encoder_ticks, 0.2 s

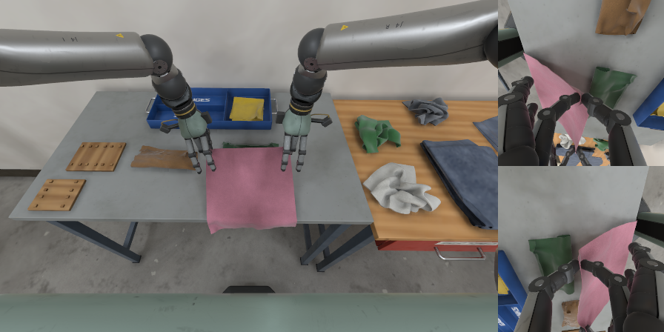R joints 110 21 -124 89 -61 25 -23, 565 -123 150, -8 8 -99, -100 -2 8, 0, tips 0 -10 144, 23 78 145, 0 6 145, -23 78 145. L joints 105 31 -117 91 -59 23 -27, 565 128 145, -7 -26 -96, 100 -1 -7, 0, tips 0 9 145, 23 -78 145, 0 -7 148, -23 -77 145. Torso joints 809. Base. Head 0 54. Camera 129 0 665, 58 0 -82, 0 -100 0
3303,2293,640,3064,1349,2330,1781,0,0,-10,144,23,78,145,0,6,145,-23,78,145,3246,2406,712,3088,1381,2313,1738,0,0,9,145,23,-78,145,0,-7,148,-23,-77,145,809,0,0,2048,2048,2666

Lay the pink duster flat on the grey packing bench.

3295,2279,635,3030,1351,2337,1765,0,0,3,138,23,79,144,0,-12,135,-23,79,145,3240,2391,708,3054,1382,2322,1723,0,0,-8,137,23,-79,145,0,19,133,-23,-78,145,809,0,0,2048,2046,2666
